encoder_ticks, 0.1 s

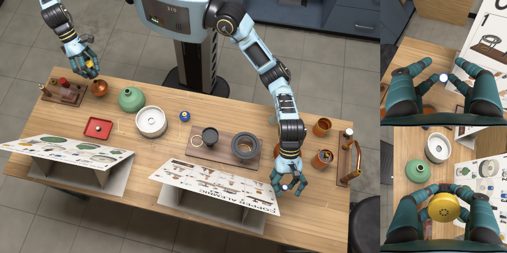R joints 85 82 -70 133 -75 67 -150, 408 -181 261, 29 49 -82, 87 22 44, 17, tips 19 -16 130, 19 17 130, -19 17 130, -19 -16 131. L joints 10 49 27 91 37 -78 97, 509 631 184, 60 32 -74, 46 -89 -1, 42, tips 19 29 131, 19 -29 131, -19 -16 130, -19 17 130. Torso joints 635. Base. Camera 800 476 1214, -33 -21 -92, -43 90 -5
3011,2986,1254,3557,1193,2807,346,17,19,-16,130,19,17,130,-19,17,130,-19,-16,131,2163,2609,2357,3082,2465,1158,3152,42,19,29,131,19,-29,131,-19,-16,130,-19,17,130,635,0,0,2048

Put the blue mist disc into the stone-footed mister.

3009,2987,1252,3558,1190,2804,346,2,18,-6,126,23,1,123,-15,-1,123,-15,2,123,2077,2566,2393,3233,2533,1114,3114,42,19,29,131,19,-30,131,-19,-6,126,-19,6,126,636,0,0,2048
